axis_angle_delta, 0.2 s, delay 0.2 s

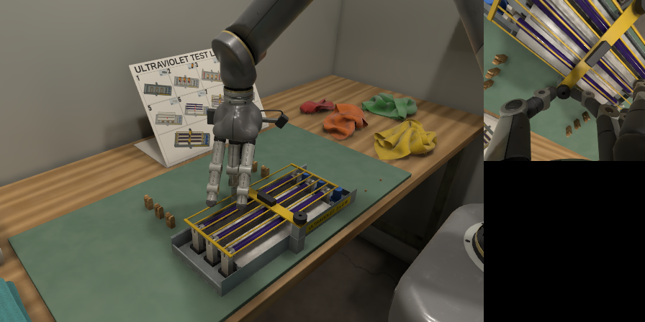R 582 -20 111, -1 2 -100, -56 83 2, 22, tips 0 -25 175, 30 121 159, 0 20 177, -30 120 161. Base. Camera 82 494 565, 60 -63 -50, -72 -69 1

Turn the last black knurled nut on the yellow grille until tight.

position: 0.0 0.0 0.1; rotation: 0.02 -0.01 -1.00 19.4; gripper: 0.6; thumb: 0.0 1.8 -0.6; index: 0.0 -1.3 1.0; middle: 0.0 -2.3 -0.9; ring: 0.0 -1.1 0.8
base: 0.0 0.0 0.0
